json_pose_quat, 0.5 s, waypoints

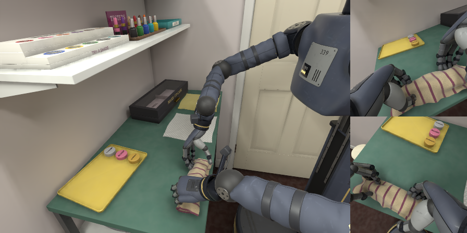R 490 95 507, -35 47 -81, 85 -21 -49, 70, tips 15 4 124, 21 89 126, 4 90 125, -12 90 122, -27 90 109. L 526 211 490, -1 -37 -93, -97 23 -8, 28, tips 15 -28 124, 22 -66 125, 4 -77 124, -12 -67 121, -28 -69 110. Base. Camera 524 623 1021, 8 -86 -50, -100 -6 -6
{"right": {"position": [0.490, 0.095, 0.507], "rotation": [0.307, -0.778, -0.548, 0.008], "gripper": 0.070, "thumb": [0.015, 0.004, 0.124], "index": [0.021, 0.089, 0.126], "middle": [0.004, 0.090, 0.125], "ring": [-0.012, 0.090, 0.122], "little": [-0.027, 0.090, 0.109]}, "left": {"position": [0.526, 0.211, 0.490], "rotation": [0.120, 0.602, -0.776, 0.144], "gripper": 0.028, "thumb": [0.015, -0.028, 0.124], "index": [0.022, -0.066, 0.125], "middle": [0.004, -0.077, 0.124], "ring": [-0.012, -0.067, 0.121], "little": [-0.028, -0.069, 0.110]}, "base": [0.000, 0.000, 0.000]}

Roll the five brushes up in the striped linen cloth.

{"right": {"position": [0.491, 0.095, 0.509], "rotation": [0.325, -0.774, -0.542, 0.027], "gripper": 0.071, "little": [-0.027, 0.092, 0.108]}, "left": {"position": [0.525, 0.211, 0.488], "rotation": [0.122, 0.603, -0.776, 0.141], "gripper": 0.013, "thumb": [0.015, -0.033, 0.123], "index": [0.020, -0.062, 0.124], "middle": [0.004, -0.076, 0.124], "little": [-0.028, -0.070, 0.109]}}
